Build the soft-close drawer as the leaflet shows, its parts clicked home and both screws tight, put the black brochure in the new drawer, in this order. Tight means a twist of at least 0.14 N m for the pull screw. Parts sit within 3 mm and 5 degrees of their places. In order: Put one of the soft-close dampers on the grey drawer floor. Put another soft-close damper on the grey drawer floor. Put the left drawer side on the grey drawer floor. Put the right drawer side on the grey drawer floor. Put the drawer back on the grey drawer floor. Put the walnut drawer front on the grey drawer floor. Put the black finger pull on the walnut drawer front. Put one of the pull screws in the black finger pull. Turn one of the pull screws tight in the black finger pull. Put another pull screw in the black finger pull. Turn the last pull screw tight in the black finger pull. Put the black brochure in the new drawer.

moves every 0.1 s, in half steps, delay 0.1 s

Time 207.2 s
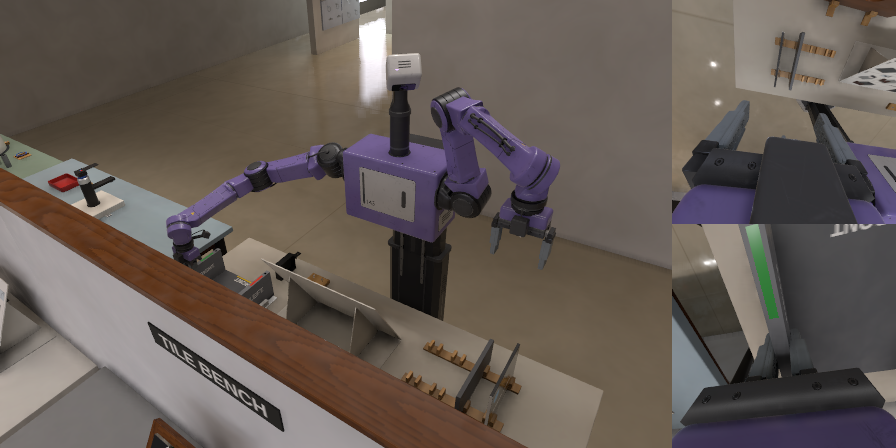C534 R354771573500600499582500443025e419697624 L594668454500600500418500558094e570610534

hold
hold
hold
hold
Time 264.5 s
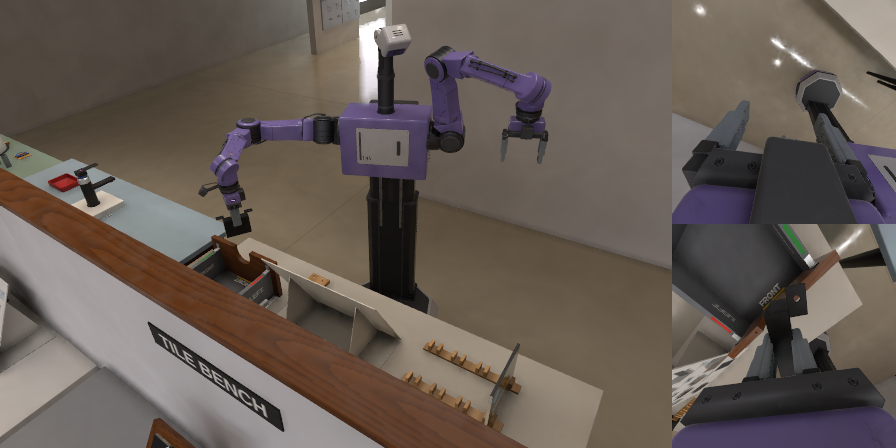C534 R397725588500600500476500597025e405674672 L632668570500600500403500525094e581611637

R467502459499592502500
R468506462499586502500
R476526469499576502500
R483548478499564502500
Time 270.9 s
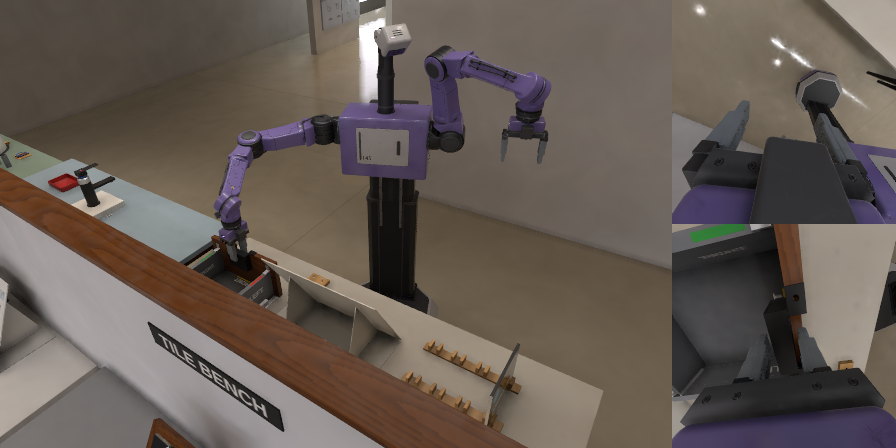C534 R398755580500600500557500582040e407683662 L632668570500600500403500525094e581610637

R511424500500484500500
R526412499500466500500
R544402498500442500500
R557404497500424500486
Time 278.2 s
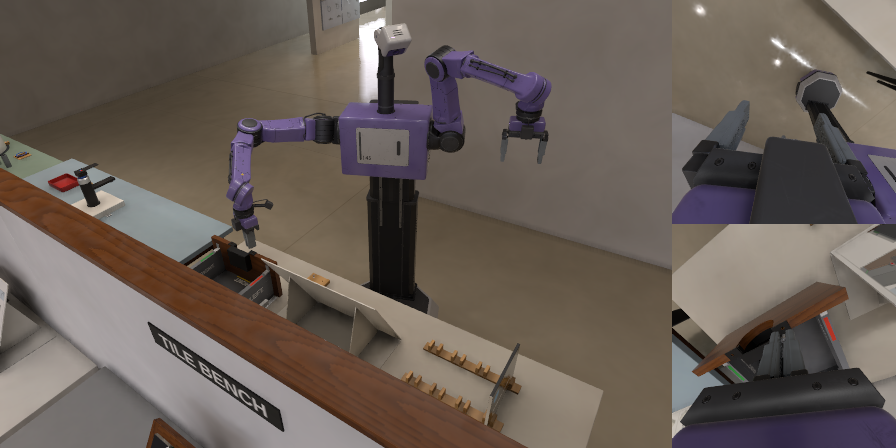C534 R412741576500600500559500419008e409670659 L632668570500600500403500525094e581610637

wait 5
R501510503
R501522503
R501528503
R499524502
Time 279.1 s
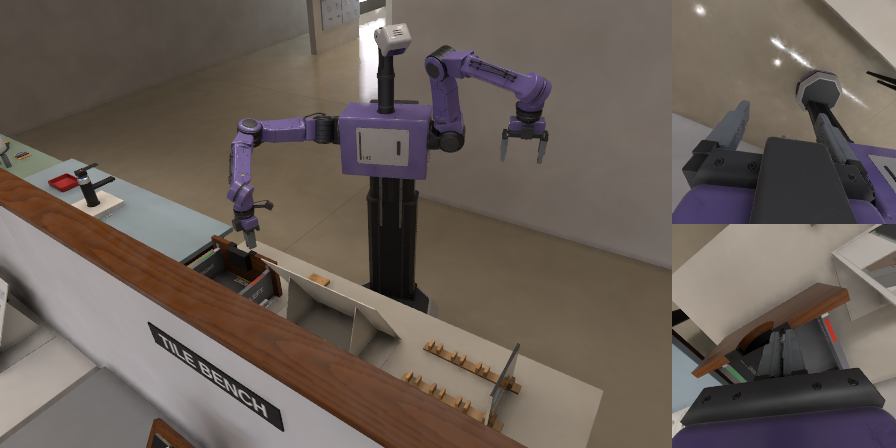C534 R412744577500600500558500419008e408671658 L632668570500600500403500525094e581610637

hold
R499506502
hold
R500500500
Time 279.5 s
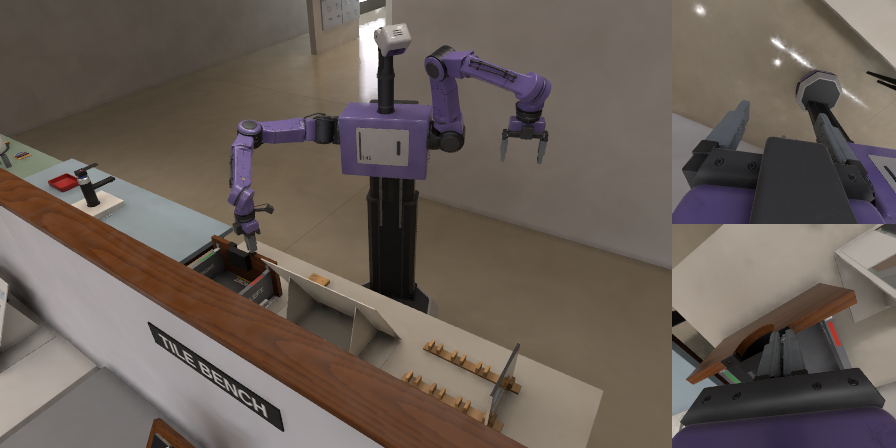C534 R412746577500600500559500419008e408671658 L632668570500600500403500525094e581610637

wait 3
R501502498
R501506498
R500512500
R500514500
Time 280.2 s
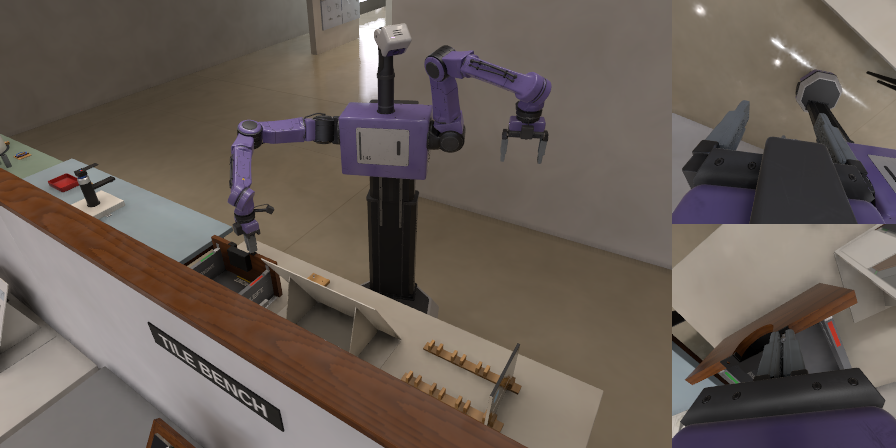C534 R412747577500600500559500419008e408672658 L632668570500600500403500525094e581610637

R500516500
hold
hold
hold
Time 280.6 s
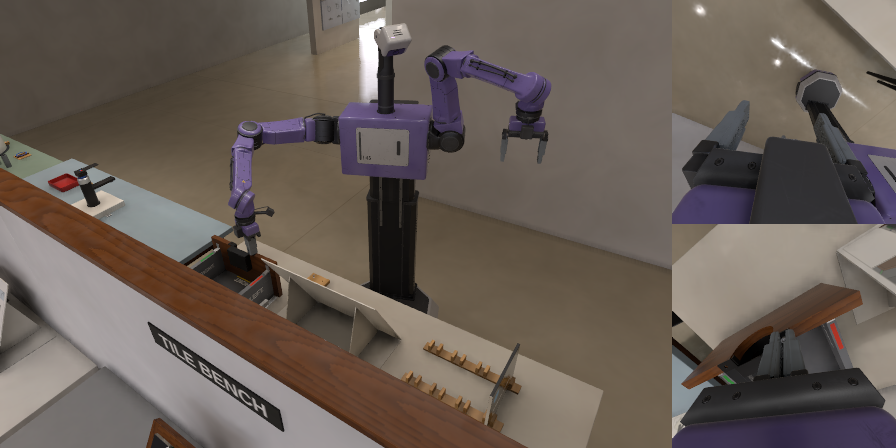C534 R412749577500600500559500419008e409672658 L632668570500600500403500525094e581610637

R502502501498544499500
R502502501498588499500
R502502501498620499500
R502502501500626500500
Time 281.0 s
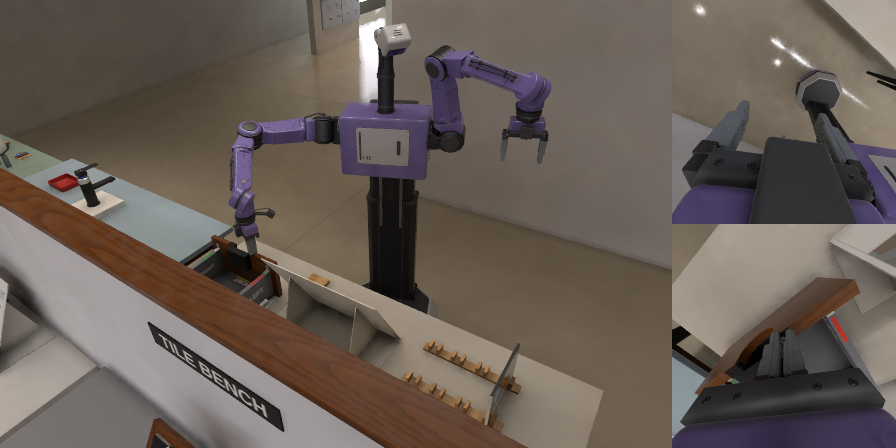C534 R412749577500600500530500404008e408673658 L632668570500600500403500525094e581610637

R503502499500628500500e498512506
R503502499501628498500
R503502499499628497500
R503502499499628497500
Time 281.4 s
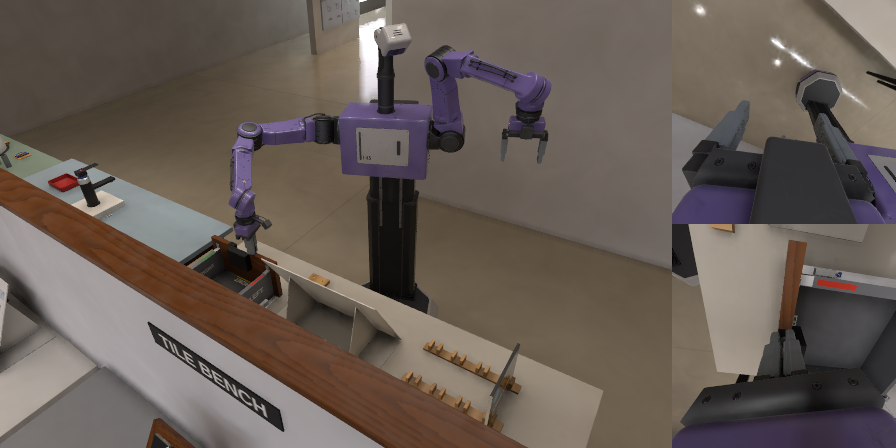C534 R412749577500600500453500412008e408674658 L632668570500600500403500525094e581610637

R503502499500628500500
R503502499500628500500
R501502498500626500500
R501502498498626499500
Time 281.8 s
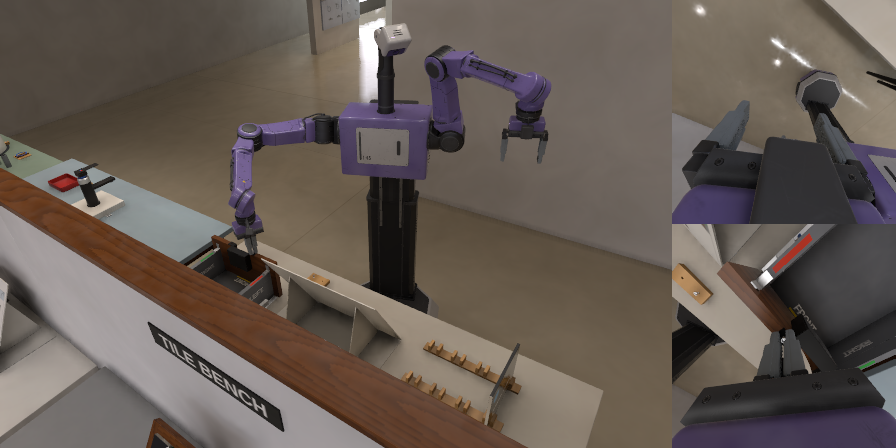C534 R412749577500600500404500472008e408675659 L632668570500600500403500525094e581610637

R501502498498628499500
R501502498500628500500e499512504
R501502498500628500500
R501502498500626500500
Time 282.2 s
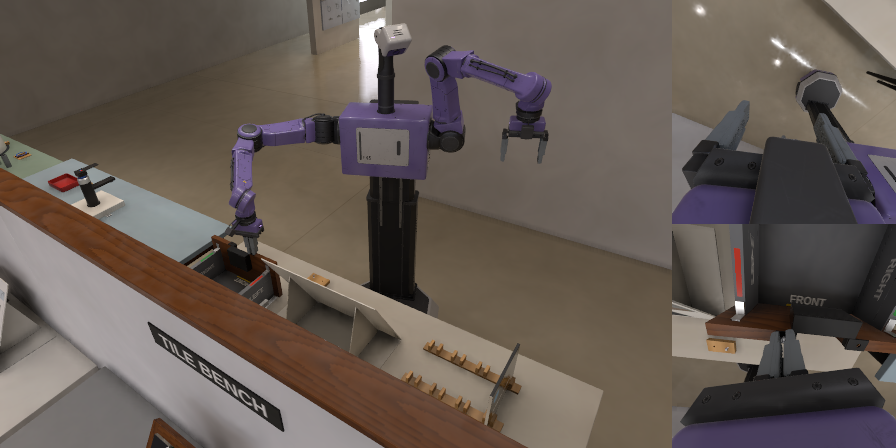C534 R412749577500600500412500548008e408677659 L632668570500600500403500525094e581611637

R499502497498626499500
R499502497498626499500
R499502497498628499500
R499502497501628498500
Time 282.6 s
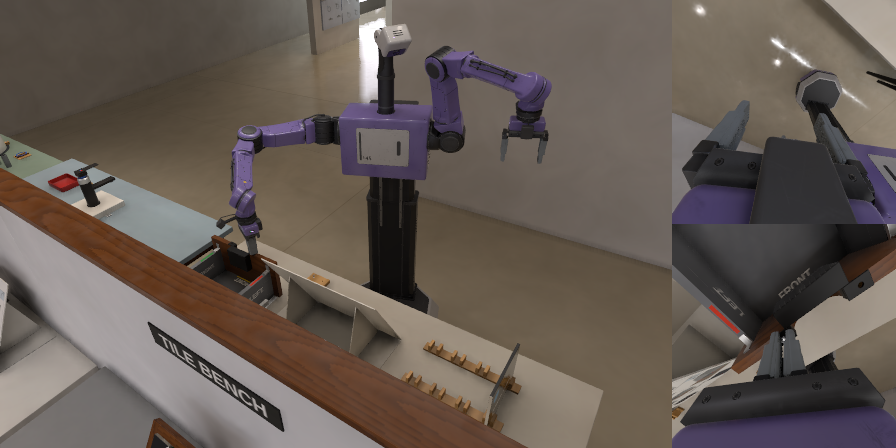C534 R412749577500600499472501596008e407678659 L632668570500600500403500525094e581611637

R498502499501628498500
R498502499500626500500
R498502499500626500500e497512501
R500502500500626500500
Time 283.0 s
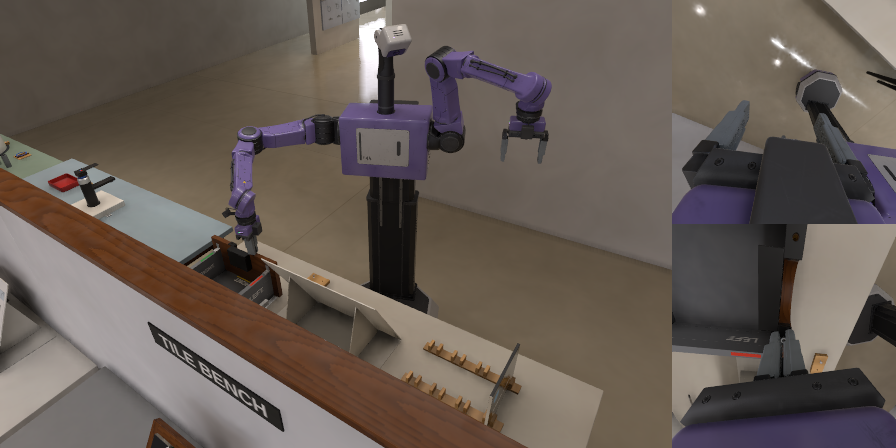C534 R412749577500600500549501587008e407679659 L632668570500600500403500525094e581611637

R500500500500628500500
R500500500500620500500
R500500500500582500500
R500500500500540500500
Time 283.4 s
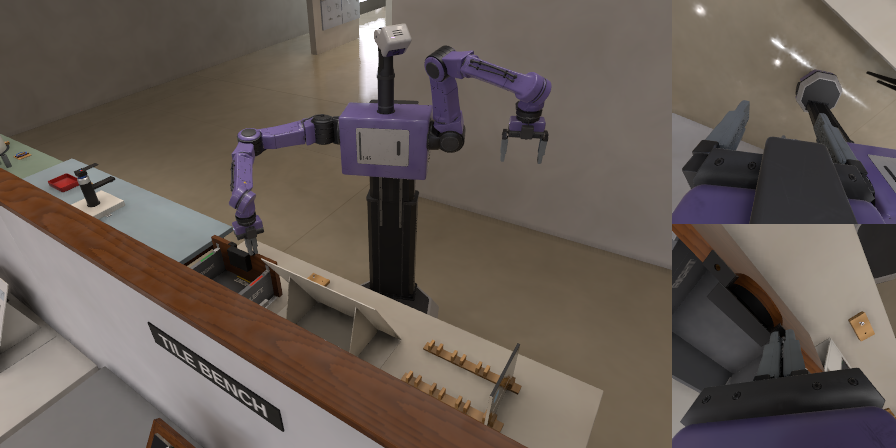C534 R412749577499600500596501529008e407680660 L632668570500600500403500525094e581610637

hold
hold
hold
R500500500500500500510
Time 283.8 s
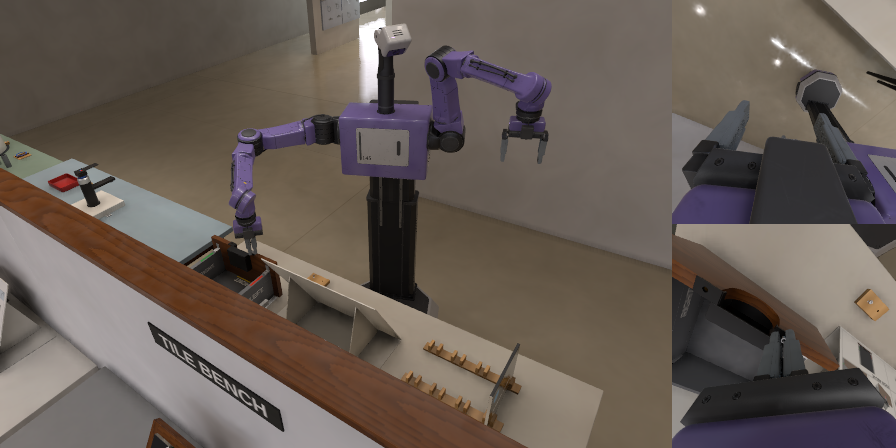C534 R412749577499600500598501519008e407680659 L632668570500600500403500525094e581610637

R499500502500500500509
hold
hold
R500500500500476500500
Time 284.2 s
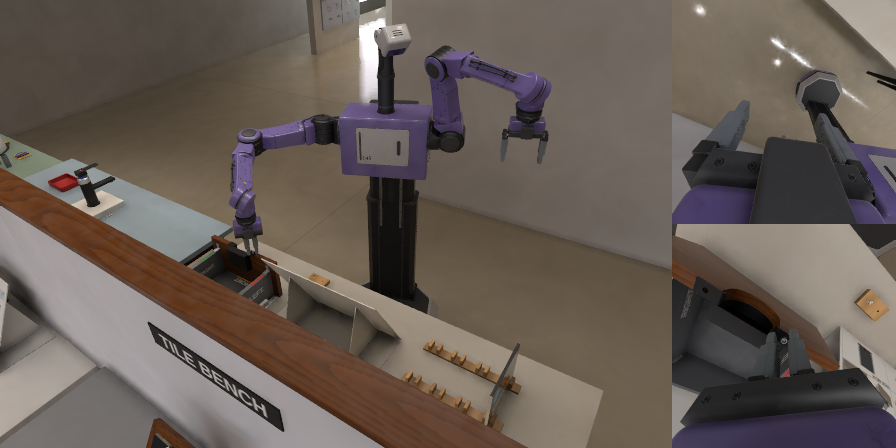C534 R412749577499600500598501519017e407680660 L632668570500600500403500525094e581610637

R500500500500434500500
R501500498500396500500
R501498498500378500500
R502498501500374500500
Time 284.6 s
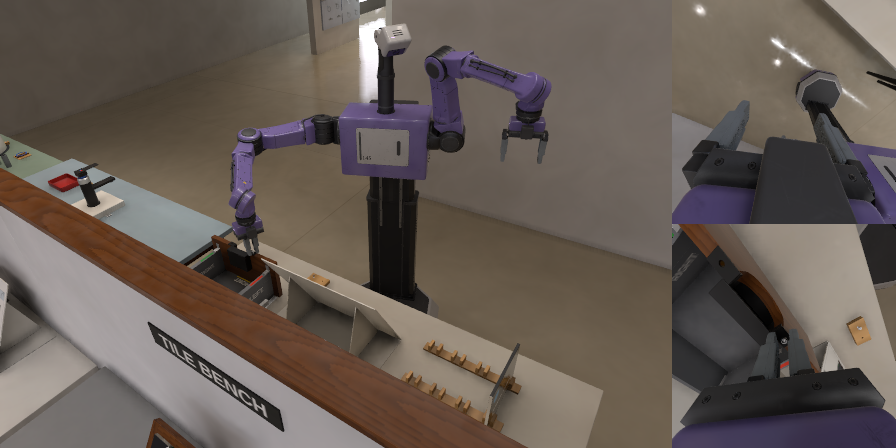C534 R412749577500600500575501566017e407679659 L632668570500600500403500525094e581610637

R502500501500374500500
R500500500500374500500e499500502
R500500500500374500500
R500500500500372500500
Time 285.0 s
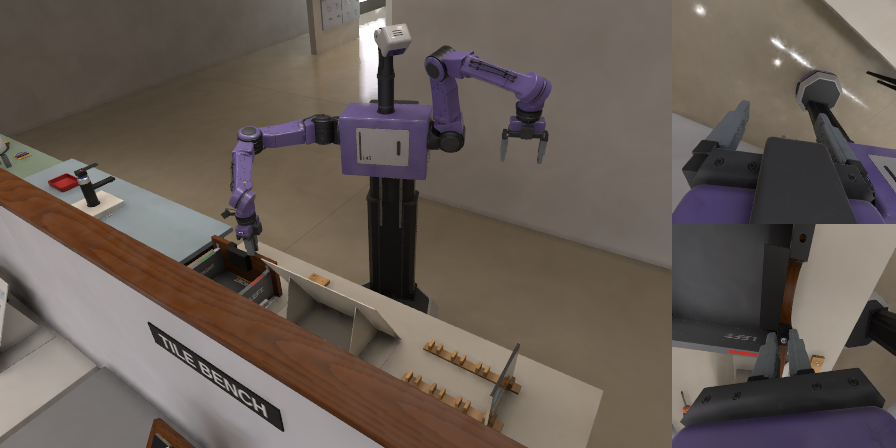C534 R412749577500600500506500600017e407679659 L632668570500600500403500525094e581611637

R500500500500372500500
R500500500500372500500
R500498500499374502500
R500500500500374500500
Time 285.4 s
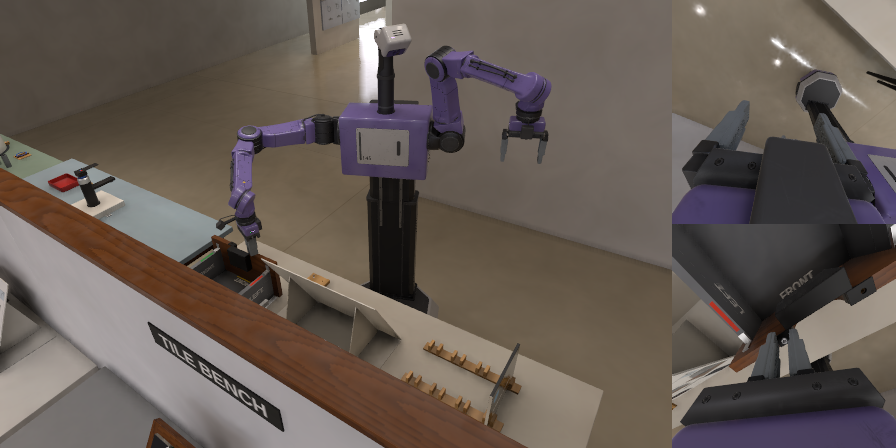C534 R412749577500600500433500574017e408677659 L632668570500600500403500525094e581611637

R500500500500374500500
R500500500500372500500
R500500500500372500500
R502498501500372500500
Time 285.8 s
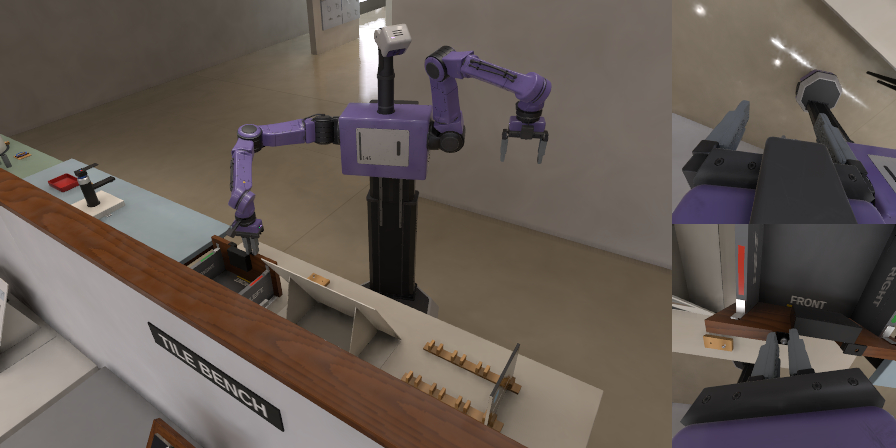C534 R412749577500600500400500504017e408675659 L632668570500600500403500525094e581611637

R500500500500374500500e500500500
R500498500500374500500
R499500502500374500500
R500500500500372500500
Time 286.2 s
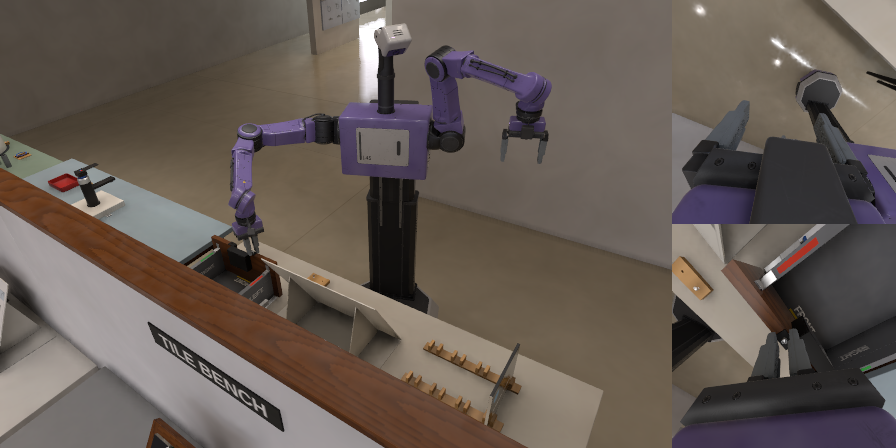C534 R412749577500600500427500432017e408675659 L632668570500600500403500525094e581610637

R500500500500372500500
R500500500500374500500
R500498500500374500500
R500500500500374500500
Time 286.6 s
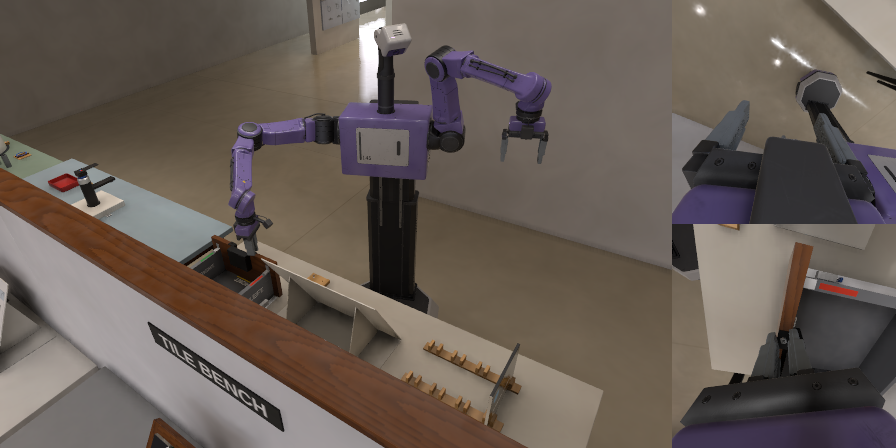C534 R412749577500600500497500400017e408673658 L632668570500600500403500525094e581610637

R500500500500372500500
R500500500500396500500
R500500500500438500500
hold
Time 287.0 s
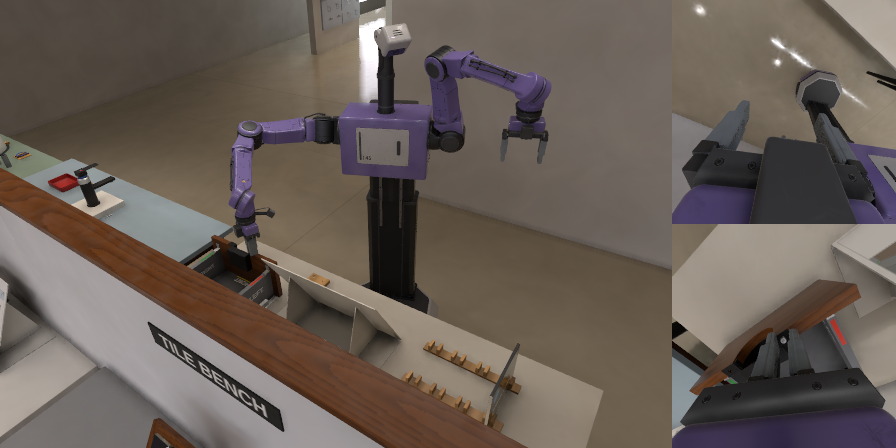C534 R412749577500600500558500419017e408672658 L632668570500600500403500525094e581610637

hold
hold
R500498500500502500483
hold
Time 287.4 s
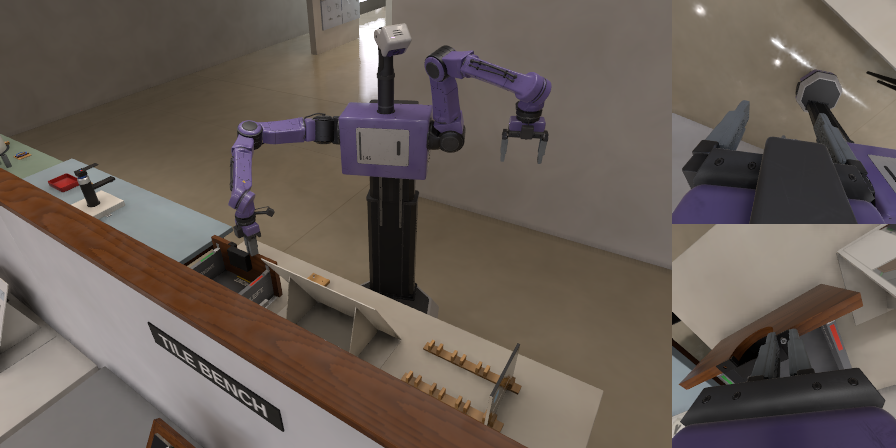C534 R412749577500600500559500420008e408672658 L632668570500600500403500525094e581610637

hold
hold
R502498501500506500500
R502498501500544500500
R502498501500586500500e498508506
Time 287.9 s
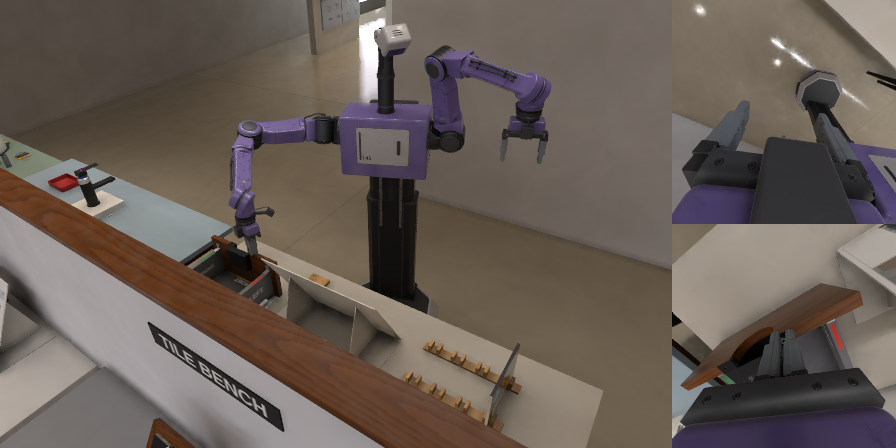C534 R412749577500600500553500415008e408672658 L632668570500600500403500525094e581610637

R502498501500616500500
R502498501500624500500
R502498501500626500500
R502498501500626500500
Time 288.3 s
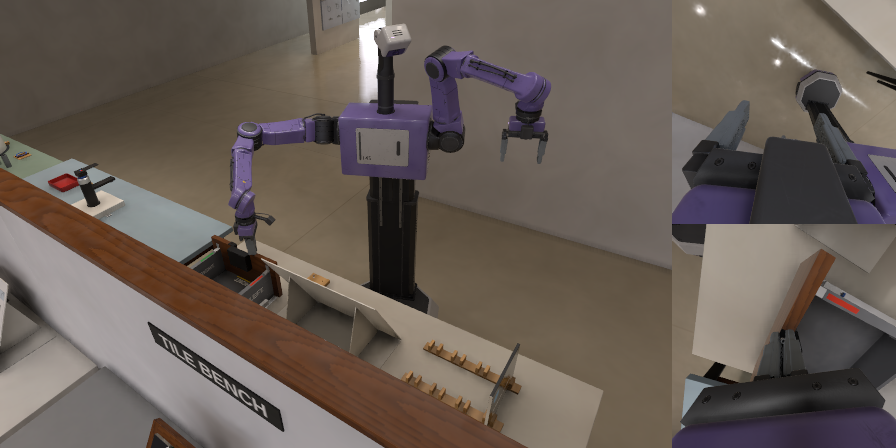C534 R412749577500600500482500402008e408674658 L632668570500600500403500525094e581610637

R503498499500626500500
R501498498498626499500
R501498498498626499500
R501498498498626499500e497510507
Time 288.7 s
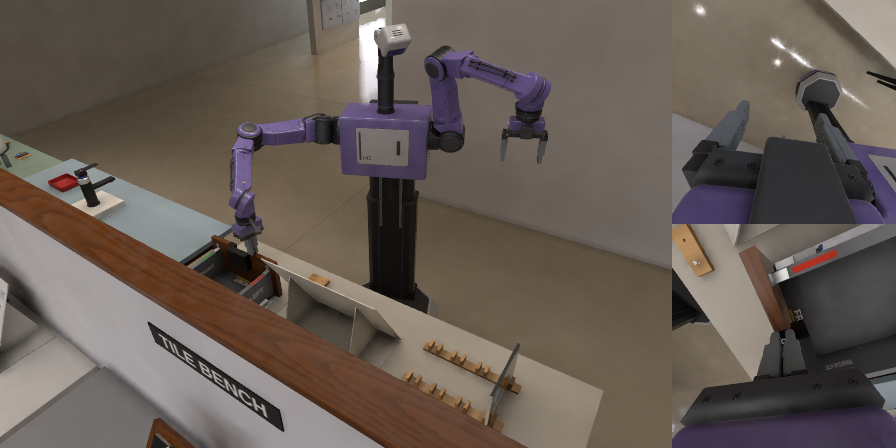C534 R412749577500600500417500444008e408674659 L632668570500600500403500525094e581610637

R501498498500626500500
R501498498500628500500
R501498498500628500500
R501498498500626500500
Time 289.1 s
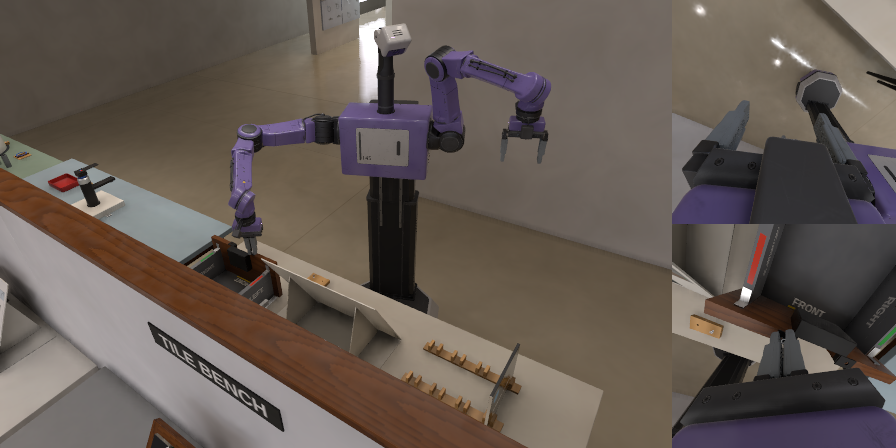C534 R412749577500600500402500520008e408676659 L632668570500600500403500525094e581610637

R501498498500626500500
R501498498500626500500e498512506
R501498498500626500500
R501498498500626500500
